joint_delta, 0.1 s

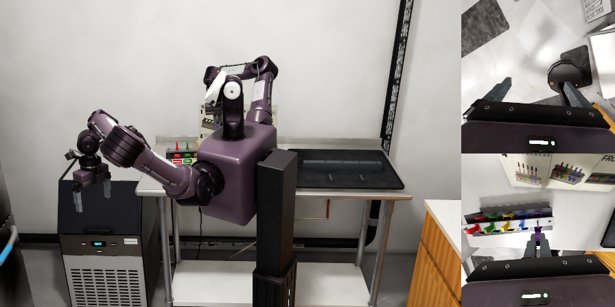R joints -17 131 -5 87 -66 40 -24, 426 -494 242, 0 -3 -100, -83 -56 2, 6. L joints -16 138 31 114 -79 39 133, 414 357 280, 1 6 -100, -8 -99 -6, 110. Torso joints 809. Base. Camera -601 1302 1067, 43 -80 -42, -88 -47 0

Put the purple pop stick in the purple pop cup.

R511497490503498493495494 L498500502503501502499500 B500500500
